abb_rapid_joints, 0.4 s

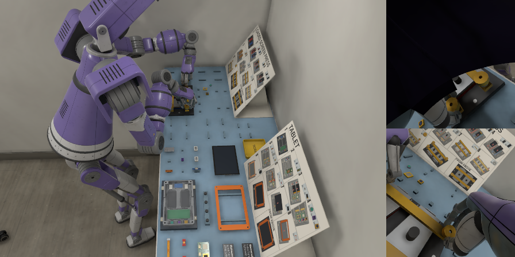R joints 31 1 -48 116 -27 -107 59, 391 1 54, 1 0 -100, 93 -38 1, 18, tips 12 33 123, 25 65 125, 6 67 126, -10 43 56. L joints 68 25 -38 62 79 -106 -103, 486 168 54, 0 1 -100, 61 79 0, 27, tips 17 -27 123, 25 -68 125, 6 -71 125, -10 -43 56. Torso joints 477. Base. Camera -151 -986 1112, 34 58 -74, 86 -51 0
T_ROB_R: MoveAbsJ [31.1,1.2,-48.0,116.0,-27.2,-106.6,59.1], vmax, fine, tool0;
T_ROB_R: g_MoveTo 18.0;
T_ROB_R: Set_thumb [12.5,33.3,122.8];
T_ROB_R: Set_index [24.8,65.3,125.2];
T_ROB_R: Set_middle [6.1,67.1,125.7];
T_ROB_R: Set_ring [-10.3,43.4,55.8];
T_ROB_L: MoveAbsJ [68.5,25.1,-38.5,62.2,79.1,-105.8,-103.4], vmax, fine, tool0;
T_ROB_L: g_MoveTo 27.2;
T_ROB_L: Set_thumb [16.9,-27.2,123.4];
T_ROB_L: Set_index [24.9,-67.7,124.8];
T_ROB_L: Set_middle [6.1,-71.1,125.3];
T_ROB_L: Set_ring [-10.3,-42.7,55.8];
Set_torso [476.6];
Set_base [0.0,0.0,0.0];

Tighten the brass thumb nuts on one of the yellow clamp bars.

T_ROB_R: MoveAbsJ [31.2,0.9,-48.0,115.9,-27.6,-107.2,59.3], vmax, fine, tool0;
T_ROB_R: g_MoveTo 3.0;
T_ROB_R: Set_thumb [24.0,59.6,111.2];
T_ROB_R: Set_index [21.3,48.1,119.2];
T_ROB_R: Set_middle [5.3,50.6,118.7];
T_ROB_R: Set_ring [-10.2,42.7,55.7];
T_ROB_L: MoveAbsJ [68.5,25.1,-38.5,62.4,79.2,-105.7,-103.3], vmax, fine, tool0;
T_ROB_L: g_MoveTo 39.5;
T_ROB_L: Set_thumb [14.6,-19.4,124.6];
T_ROB_L: Set_index [24.4,-73.1,124.8];
T_ROB_L: Set_middle [6.2,-74.0,125.3];
T_ROB_L: Set_ring [-10.3,-40.5,65.0];
